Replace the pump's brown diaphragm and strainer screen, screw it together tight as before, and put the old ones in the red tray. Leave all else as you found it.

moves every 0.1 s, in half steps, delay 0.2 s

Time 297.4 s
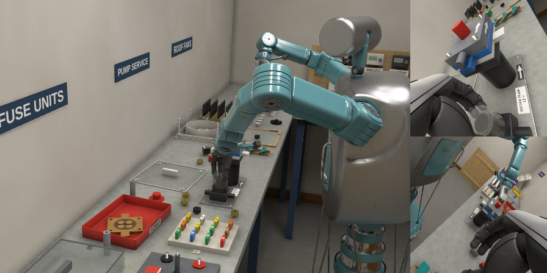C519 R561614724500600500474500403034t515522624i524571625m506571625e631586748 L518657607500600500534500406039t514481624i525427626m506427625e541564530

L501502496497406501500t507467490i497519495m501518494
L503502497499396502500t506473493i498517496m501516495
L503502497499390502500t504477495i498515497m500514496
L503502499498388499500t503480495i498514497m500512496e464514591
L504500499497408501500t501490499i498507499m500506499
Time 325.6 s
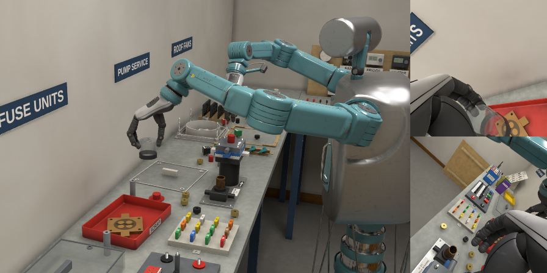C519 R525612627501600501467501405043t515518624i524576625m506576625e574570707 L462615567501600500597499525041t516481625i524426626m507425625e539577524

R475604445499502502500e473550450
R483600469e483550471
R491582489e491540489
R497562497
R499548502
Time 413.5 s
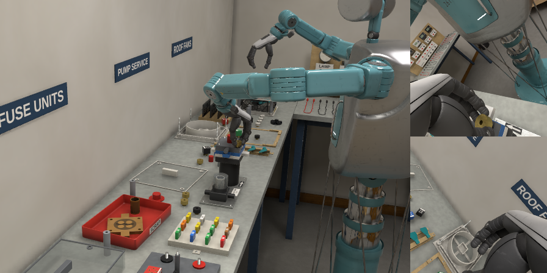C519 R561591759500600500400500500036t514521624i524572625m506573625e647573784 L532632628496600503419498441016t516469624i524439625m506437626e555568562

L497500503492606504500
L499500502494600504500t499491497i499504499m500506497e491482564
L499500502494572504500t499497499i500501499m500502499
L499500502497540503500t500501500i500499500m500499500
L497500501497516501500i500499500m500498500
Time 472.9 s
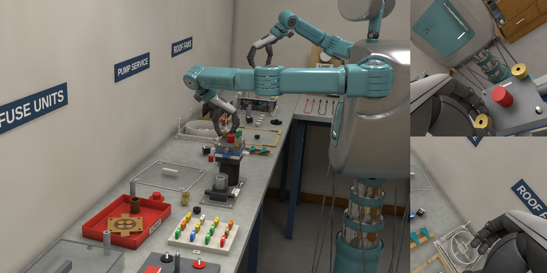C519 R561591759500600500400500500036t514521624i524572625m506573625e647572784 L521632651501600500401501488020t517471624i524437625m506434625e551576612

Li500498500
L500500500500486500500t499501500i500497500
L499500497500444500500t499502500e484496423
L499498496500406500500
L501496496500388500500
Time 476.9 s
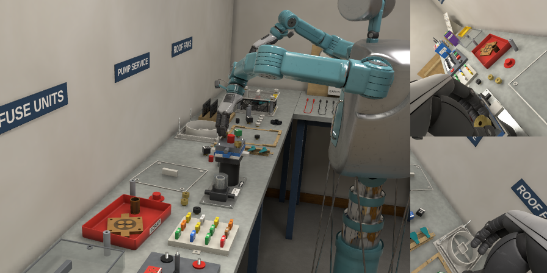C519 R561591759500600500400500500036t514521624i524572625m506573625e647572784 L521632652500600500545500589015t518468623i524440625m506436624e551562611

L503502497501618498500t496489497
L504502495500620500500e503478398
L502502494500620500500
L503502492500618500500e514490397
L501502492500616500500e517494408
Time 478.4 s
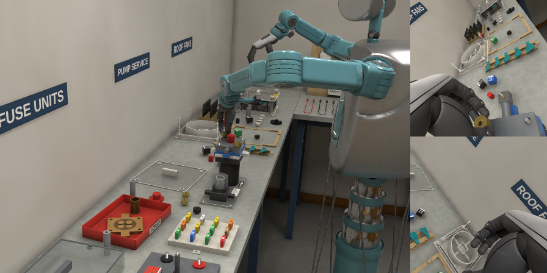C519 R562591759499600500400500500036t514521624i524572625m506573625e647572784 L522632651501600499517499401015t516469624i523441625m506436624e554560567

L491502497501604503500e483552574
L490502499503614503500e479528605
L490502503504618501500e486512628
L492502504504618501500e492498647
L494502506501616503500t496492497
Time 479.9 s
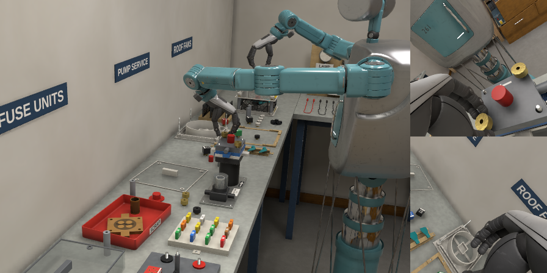C519 R561591759500600500400500500036t514521624i524572625m506573625e647572784 L521633651500600500401500489026t515473624i523434625m506430625e551576612

L499500497500418500500e480498385
L499498496500392500500t500501500m500499500
L501496496500384500500
L503496499502382501500e514488361
L502496501502384501500
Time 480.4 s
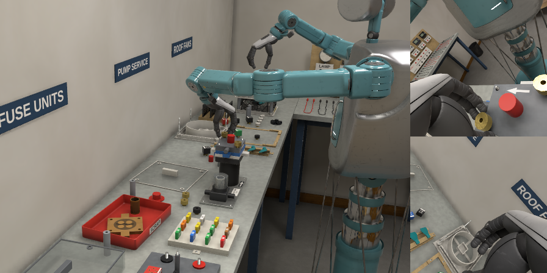C519 R561591759500600500400500500036t514521624i524572625m506573625e647572784 L521633651500600499423499436028t515475624i523431625m506431625e549576593

L502496501503396499500e522462410
L502498501503410499500
L500500500502418501500
L502500501502424501500e512444479
L504500499501430498500
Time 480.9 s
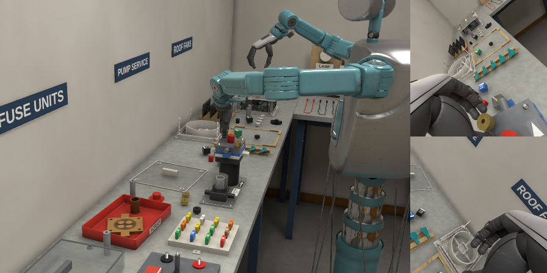C519 R561591759500600500400500500036t514521624i524572625m506573625e648572784 L521632651500600499506499400029t515475624i523431625m506431625e553569567

L504500501501434498500e503478499
L501502503500430500500
L497500501500422500500
L497496501502416501500
L499498502501406503500
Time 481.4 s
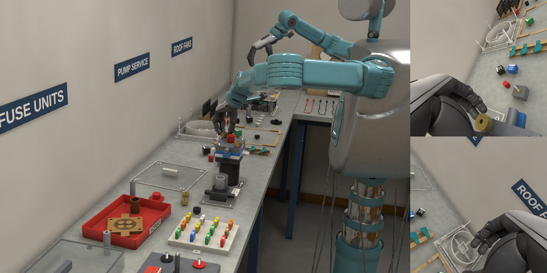C519 R561591759500600500400500500036t514521624i524572625m506573625e648572784 L522632651501600499564499424029t515475624i523431625m506431625e554561565

L499498504499394502500e479506575
L497500503500386500500
L497500501500384500500
L500502500498384499500e490516604
L500502500498384499500
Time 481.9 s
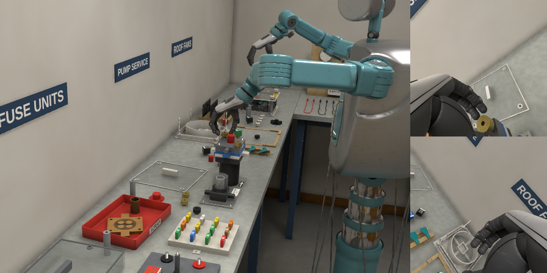C519 R561591759500600500400500500036t514521624i524572625m506573625e647572784 L521632652500600501600499505029t515475624i523431625m506431625e550563579

L500504500498384499500e504500605
L500504500498384499500e510500594
L499500502498384499500e514506587
L502504501498386499500t501499500e519506580
L500502500500412500500t501495500i500504500m500504500e516496558
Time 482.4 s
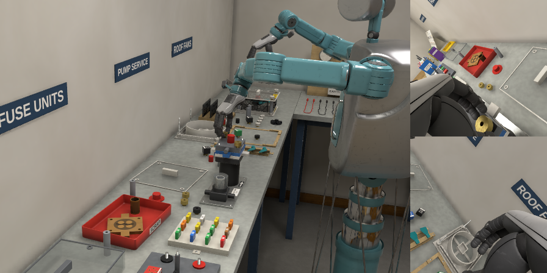C519 R561591759500600500400500500036t514521624i524572625m506573625e647572784 L521632652500600500545500589029t515475624i523431625m506431625e549566604

L500498500499450502500
L504500499500480500500t500496500i500504500m499504500
Lt500497500i500504500m499498500
Lt500501500i501500500m499500500
Lt500495498i500501499m498503499
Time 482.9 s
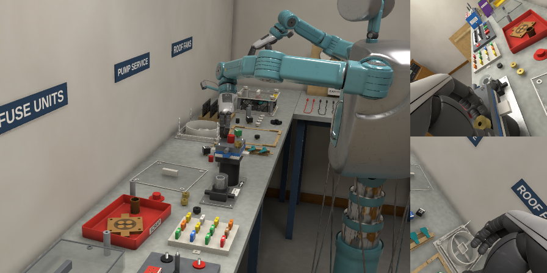C519 R561591759500600500400500500036t514521624i524572625m506573625e647572784 L520632652500600500493500600021t515471624i523435625m508434625e552567617

Lt501490497i499503499m498506498
L504502499500514500500t501487497i499505499m498507498
L504502499502554501500e493472472
L504502499502594501500t500488497i500504499m499508498
L505502498501614498500t498489497
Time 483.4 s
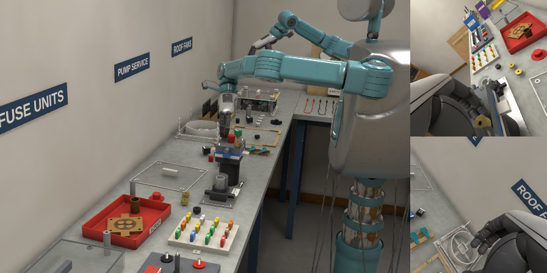C519 R561591759500600500400500500036t514521624i524572625m506573625e647572784 L521632652500600499501501600017t517468624i523438625m507434625e552567617

L503502497501618498500i499505499e489460427
L501502496501618498500t495489497
L503502497500618500500e497466410
L501502496500618500500
L502502494501620498500t495487496i500503499e506482396
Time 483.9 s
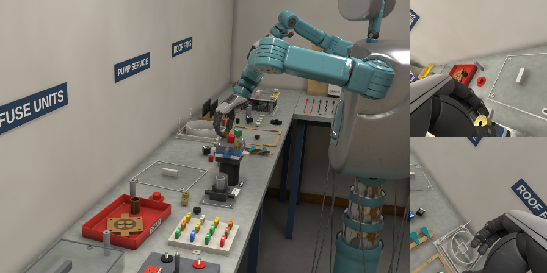C519 R562591759500600500400500500036t514521624i524572625m506573625e647572784 L521632652500600500584500554015t519468624i523440625m506437625e550556601

L502502494501620498500
L500502494500618500500e517494402
L500504494502614501500t494487496
L500504494502606501500e517476455
L500502494502586501500
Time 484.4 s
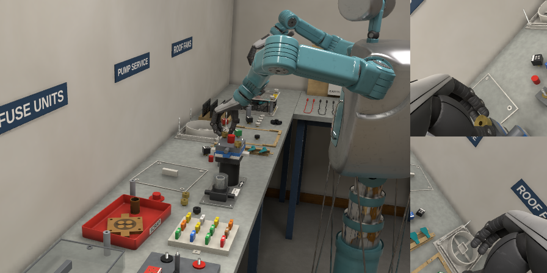C519 R562591759499600500400499500036t514521624i524572625m506573625e647572784 L522632652501600499589499454015t518468624i523440625m506437625e552552577

L498502495501564503500
L495502496501552503500t494488496e502506488
L495502496501550503500e494550475
L494502498502554501500e495578460
L494502498500564500500e494596468
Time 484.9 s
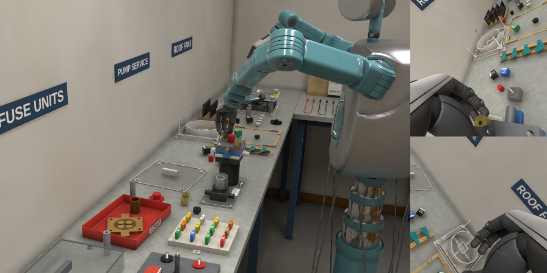C519 R562591759500600500400500500036t514521624i524572625m506573625e648572784 L522633652501600499544499410015t517468624i524439625m506436625e555548572

L492502497501572503500e494600487
L492502497501580503500e491596514
L492502497502596501500e488576547
L492502497502610501500e482548583
L494502500504616501500e481524612
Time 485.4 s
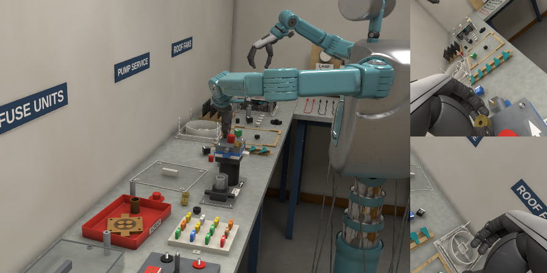C519 R562591759500600500400500500036t514521624i524572625m506573625e648572784 L522633651501600499484499401015t516468624i524439625m506436625e552570568

L493502502503618503500
L495502502501618503500e498496649
L495502502501610503500t497492497i499503499m500505498
L496502505501576503500t499498500i500501500m500502500
L499502504499540502500t500501500i500499500m500499500
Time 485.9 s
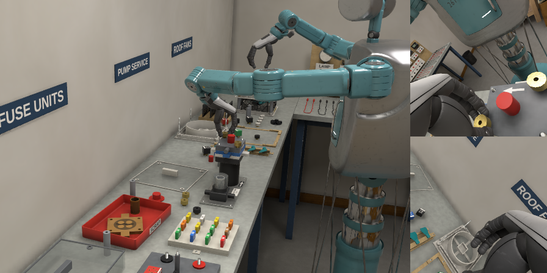C519 R561591759500600501400500500036t514521624i524572625m506573625e647572784 L521633651501600500407501463016t515468624i524439625m506435625e549576597

L499502502499516502500t500501500i500499500
L497502501t500501500i500498500m500497500
Lt500502500i500497500m500497500
Lt500505500i500495500m500496500
Li500495500m500498500
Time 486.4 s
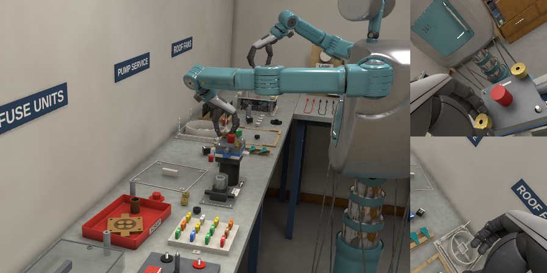C519 R561591759500600500400500500036t514521624i524572625m506573625e647572784 L521633651501600500401501489021t515471624i524436625m506433625e551576612

hold
L500500500500472500500
L500498500500426500500e483496395
L499498496500394500500
L502496494500384500500e497494349
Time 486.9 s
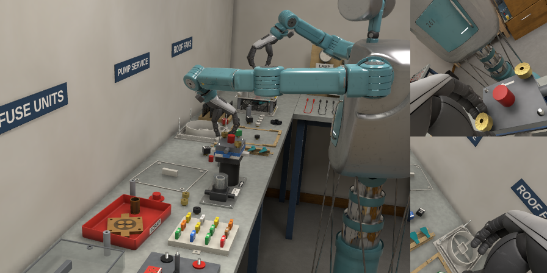C519 R561591759500600500400500500036t514521624i524572625m506573625e647572784 L521633652500600500403500475029t515475624i524431625m507431625e551576609

L503496499502384501500
L502496501502384501500e518478379
L502496501503392499500
L502498501503406499500e517454438
L502498501502416501500
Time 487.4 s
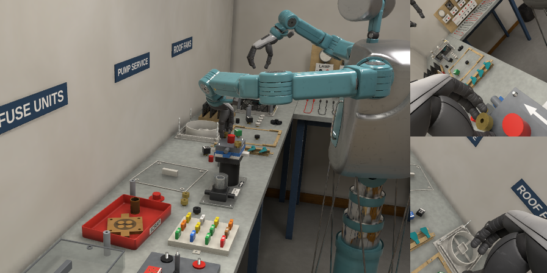C519 R561591759500600500400500500036t514521624i524572625m506573625e647572784 L521632651500600498471498404029t515475624i524431625m507431625e551574575

L502500501502424501500
L502498501503432499500
L502500501501436498500
L502500501500434500500e500488506
L500500500500426500500
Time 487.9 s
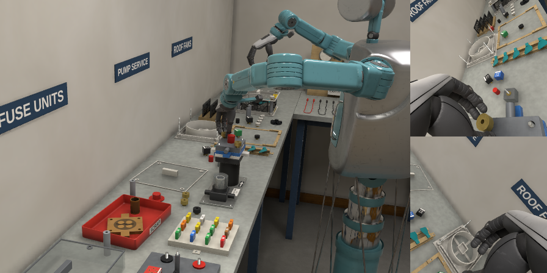C519 R561591759500600500400500500036t514521624i524572625m506573625e647572784 L522632651500600499540499408030t515475624i524431625m507431625e554561565

L497498501502420501500
L497500503502412501500
L497500503500400500500e481508563
L499500502500390500500
L499498502499384502500e481506597
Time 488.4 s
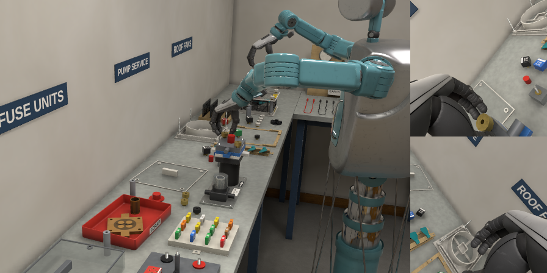C519 R561591759500600500400500500036t514521624i524572625m506573625e648572784 L522632651501600500590499457030t515475624i524431625m507431625e553561569

L499500502497382501500
L499502502498384499500
L500504500498384499500e501522596
L500504500498384499500e507516596
L500502500498384499500e513510587
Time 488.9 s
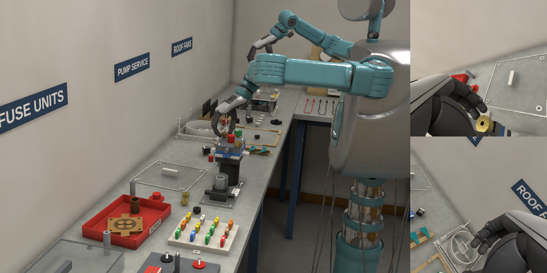C519 R561591759500600500400500500036t514521624i524572625m506573625e647572784 L521632652500600501583499556030t515475624i524431625m507431625e548565593

L500502500498386499500e518498582
L500502500500400500500t500494500i500503500m500505500e517496567
L499500502499436502500i500504500
L502500501500470500500t500494500i500504500m499505500
L504502499500490500500t500496500i500504500m499500500
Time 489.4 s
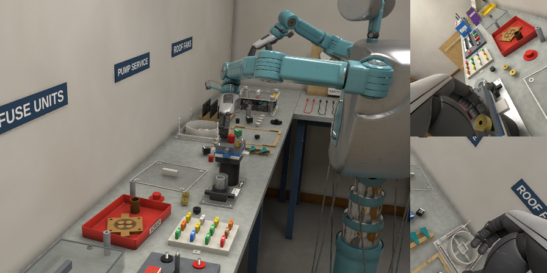C519 R561591759500600500400500500036t514521624i524572625m506573625e647572784 L521633652500600500500500600025t515473624i524432625m507434625e552567615

L504502499i500504501
Lt500496499i499500500m499503499
Lt501485495i499505498m498509497
Lt502475490i498510496m498515494
L504502499502502501500t503472488i498512496m498516493
L505502498502506501500t503472488m498517493
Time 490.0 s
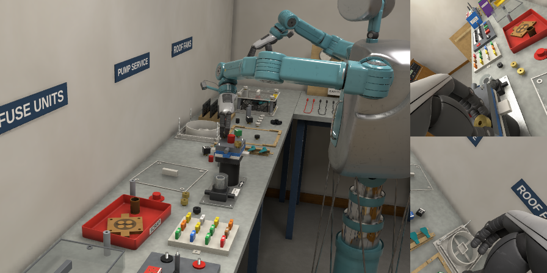C519 R561591759500600500400500500036t514521624i524572625m506573625e647572784 L521633652500600499493501600016t516468624i523438625m508435626e553568617

L505502498503512499500t502472488i499512496m498518492
L504502499501518498500m499517493
L504502499500514500500t500474489i499510496m499515493
Lt499477491i498508497m499513495
Lt497480492i498507497m499512495
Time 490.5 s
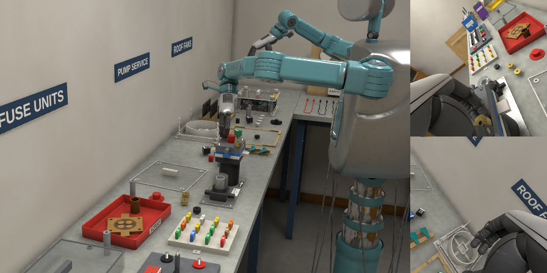C519 R561591759500600500400500500036t514521624i524572625m506573625e647572784 L521633652501600499500501600014t518467624i524439625m506437625e552567616

Lt497481493i499506498m500511495
hold
L503502499503518499500t497479492i499508498m499512495
L503502499503560499500e491472470
L503502499500596500500
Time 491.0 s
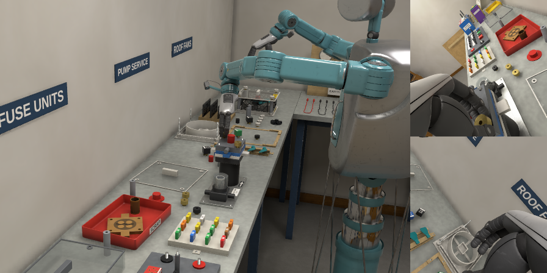C519 R561591759500600500400500500036t514521624i524572625m506573625e647572784 L521633652500600499503501600014t518467624i524439624m507437625e552567616

L503502499500610500500
L503502497501612498500
L503502497501612498500t496480492e494466418
L502502494500612500500
L502502494500612500500t495480493i499506498
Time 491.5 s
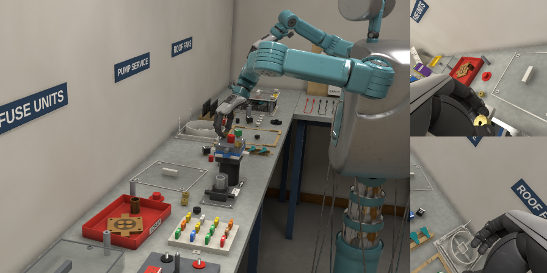C519 R561591759500600500400500500036t514521624i524572625m506573625e648572784 L521633652500600500577500564014t518467624i524439625m505437625e550559603

L502502494500614500500e508484397
L500502494500614500500
L501502492500610500500t495480493i499505499m501511496e517492408
L499502491500606500500t495481493i499504498m501510496e520488431
L498504493500598500500t494482493e517478457
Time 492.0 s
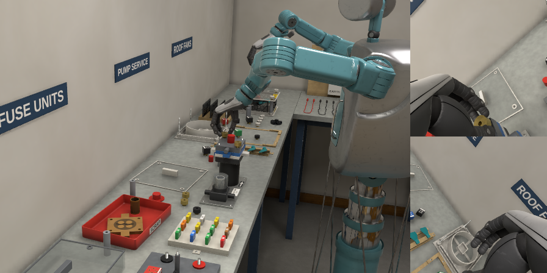C519 R562591759500600500400500500036t514521624i524572625m506573625e648572784 L522633652501600500596499471014t517468624i524440625m506437625e551554581

L498502493502580501500t495484494i499503498m499509496
L496502494502562501500t495482494i499504499m499510496
L493502496501554503500t497477491i498508498m499514494
L493502496501552503500t498473488i498510497m499516493e496536480
L493502496501552503500t498472488e493566470
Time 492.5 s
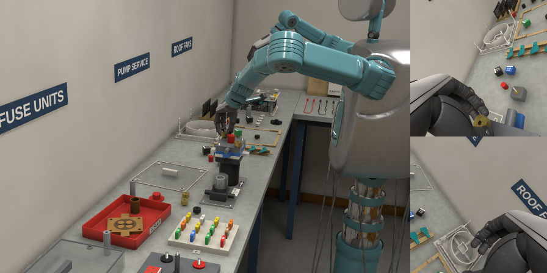C519 R562591759500600500400500500036t514521624i524572625m506573625e647572784 L522633652502600500553499415015t515467624i524439624m507436625e554549571

L493502496502552501500e496564473
L492500497501550503500t498474489e496554488
L492500497501550503500t498475490i499508497m499515494
L492502497501550503500t497476490i499507497m499514494
L492502499501550503500t497478492i499506498m499513495
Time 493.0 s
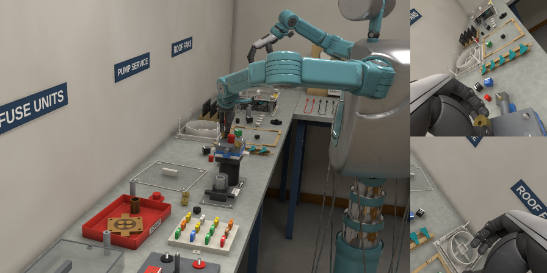C519 R562591759499600500400499500036t514521624i524572625m506573625e647572784 L522633651501600499512499401014t515467624i523440624m507436625e553560567

L492500499501550503500t496479492i498505498
L492502499501548503500
L493502502503540503500t496480492
L493500502503530503500t496479492i499507498
L493500502501522503500t497476490i499508497m499514494e495500520
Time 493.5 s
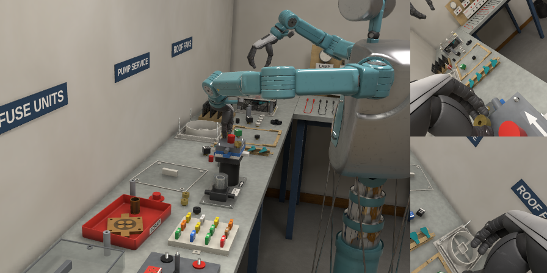C519 R562591759500600500400500500036t514521624i524572625m506573625e647572784 L522633651502600499470500405014t515467624i523439624m507436625e551570572

L493502502501518503500t497474489i499510497m499516493
L493500502501516504500
L499500502500498500500t497473489
hold
hold
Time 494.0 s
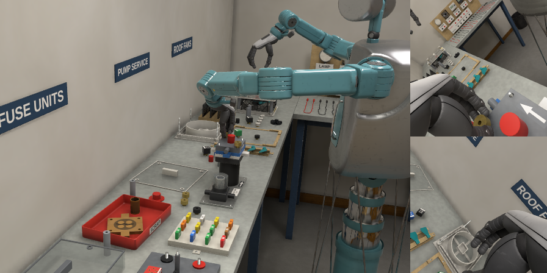C519 R562591759500600500400500500036t514521624i524572625m506573625e647572784 L522633651502600500455501411014t516467624i524440624m506436625e550571577

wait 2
L497500501t498476490i498506497m500514494
Lt499490497i499503499m500506498
Lt500501500i501500500m499500500
Lt500501500i500499500m499499500
Lt500501500i500499500m500498500
Lt499501500i500498500m500498500
L498500499t499504500i500496500m500496500
Lt499507500i500492501m500495500
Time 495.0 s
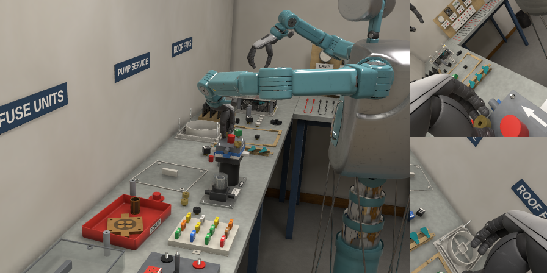C519 R561591759500600500400500500036t514521624i524572625m506573625e647572784 L522633651502600500458501409018t516470624i524439624m506434626e550571576

L500498500m501497500
L500484500t500503500
L498466499
L494452492500494500500
L488450481500486500500
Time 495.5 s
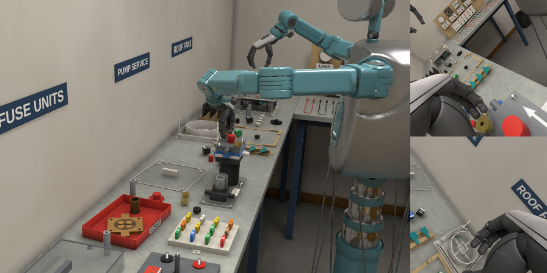C519 R561591759500600500400500500036t514521624i524572625m506573625e647572784 L522631651502600500458501409031t514476624i524431625m507430626e550570576

L469470460500470500500e511478462
L453496440500456500500e519488445
L444520428499446502500e519496443
L442536427501444503500e521506446
L444546430501446503500e520512454
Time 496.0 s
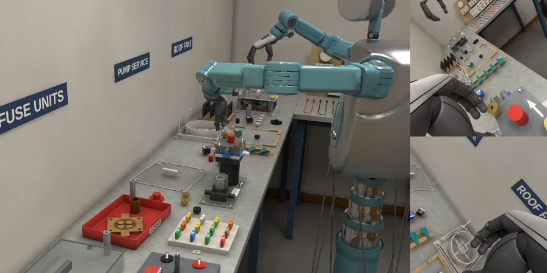C519 R561591759500600500400500500036t514521624i524572625m506573625e647572784 L514624641502600500482501402031t515477624i524430625m507430626e553565567

L446556431499446502500e517516463
L445562433499448502500e514516473
L446568435499450502500
L449574438499450502500
L452582441499454502500
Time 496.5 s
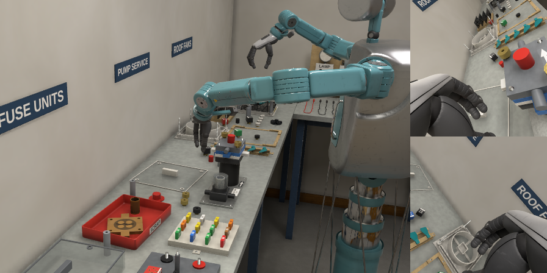C519 R561591759500600500400500500036t514521624i524572625m506573625e647572784 L500637623500600501531501405031t515477624i524430625m507430626e558568556

L460584450499462502500
L469582462499470502500
L482568477499482502500
L491550490500492500500
L497528497
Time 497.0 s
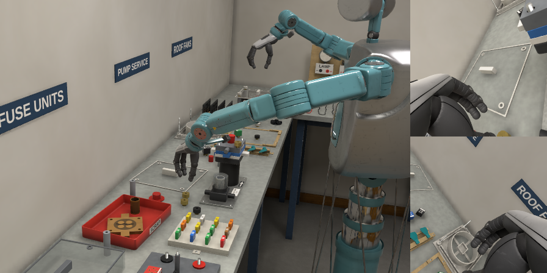C519 R561591759500600500400500500036t514521624i524572625m506573625e647572784 L489659610499600500562501422031t515477624i524430625m507430626e558578556

Le496500507
L499500502499500502500
hold
hold
L504518495501498498500
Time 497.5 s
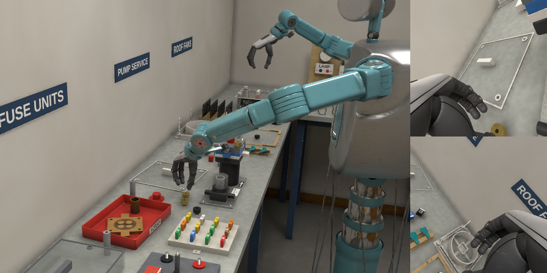C519 R561591759500600500400500500036t514521624i524572625m506573625e647572784 L489664609499600500564501423031t515477624i524430625m507430626e557581559

L508536494499498497500t501496500i500503500m500504500
L508544496t501494500i500505500m500506500
L503536499i500505500m500506500
L503522499t500495500i500505500m500506500
Lt500496500i500504500
